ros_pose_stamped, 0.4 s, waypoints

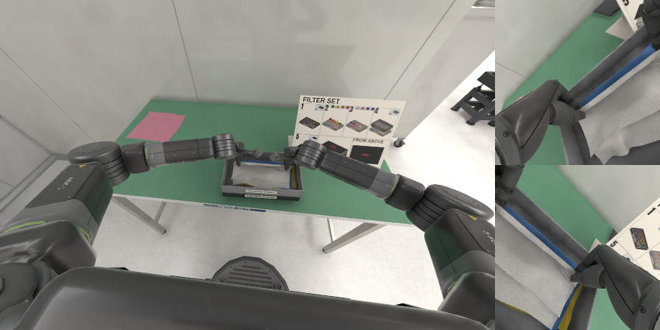R 509 -113 72, 1 0 -100, 99 15 0, 0, tips 15 42 126, 16 56 127, 6 45 63, -10 43 56, -22 42 51. L 509 91 80, 0 0 -100, -100 8 0, 0, tips 16 -38 126, 16 -52 126, 6 -44 70, -10 -41 62, -21 -40 56. Base. Head 6 52. Camera 69 8 634, 61 6 -79, 10 -99 0
right_pose: {position: {x: 0.5093, y: -0.1129, z: 0.0721}, orientation: {x: 0.652, y: 0.759, z: 0.000, w: 0.003}}
right_gripper: {position: 0.0000}
right_thumb: {thumb_x: 0.0154, thumb_y: 0.0419, thumb_z: 0.1259}
right_index: {index_x: 0.0158, index_y: 0.0560, index_z: 0.1267}
right_middle: {middle_x: 0.0064, middle_y: 0.0447, middle_z: 0.0630}
right_ring: {ring_x: -0.0099, ring_y: 0.0428, ring_z: 0.0557}
right_little: {little_x: -0.0218, little_y: 0.0417, little_z: 0.0510}
left_pose: {position: {x: 0.5094, y: 0.0914, z: 0.0797}, orientation: {x: -0.680, y: 0.733, z: 0.000, w: 0.000}}
left_gripper: {position: 0.0000}
left_thumb: {thumb_x: 0.0162, thumb_y: -0.0376, thumb_z: 0.1260}
left_index: {index_x: 0.0164, index_y: -0.0523, index_z: 0.1258}
left_middle: {middle_x: 0.0060, middle_y: -0.0441, middle_z: 0.0700}
left_ring: {ring_x: -0.0098, ring_y: -0.0409, ring_z: 0.0619}
left_little: {little_x: -0.0211, little_y: -0.0399, little_z: 0.0564}
base: {forward: 0.0000, left: 0.0000, turn_left: 0.000}
head: {pan: 0.105, tilt: 0.906}

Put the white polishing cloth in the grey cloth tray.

right_pose: {position: {x: 0.5057, y: -0.1123, z: 0.0660}, orientation: {x: 0.648, y: 0.761, z: -0.003, w: 0.000}}
right_gripper: {position: 0.0002}
right_thumb: {thumb_x: 0.0175, thumb_y: 0.0698, thumb_z: 0.1144}
right_index: {index_x: 0.0211, index_y: 0.0298, index_z: 0.1154}
right_middle: {middle_x: 0.0065, middle_y: 0.0447, middle_z: 0.0628}
right_ring: {ring_x: -0.0102, ring_y: 0.0426, ring_z: 0.0558}
right_little: {little_x: -0.0215, little_y: 0.0417, little_z: 0.0510}
left_pose: {position: {x: 0.5066, y: 0.0899, z: 0.0758}, orientation: {x: -0.683, y: 0.730, z: 0.000, w: 0.000}}
left_thumb: {thumb_x: 0.0151, thumb_y: -0.0467, thumb_z: 0.1228}
left_index: {index_x: 0.0181, index_y: -0.0461, index_z: 0.1242}
left_middle: {middle_x: 0.0060, middle_y: -0.0441, middle_z: 0.0692}
left_ring: {ring_x: -0.0100, ring_y: -0.0407, ring_z: 0.0611}
left_little: {little_x: -0.0207, little_y: -0.0399, little_z: 0.0566}
base: {forward: -0.0001, left: 0.0001, turn_left: 0.000}
head: {pan: 0.107, tilt: 0.905}
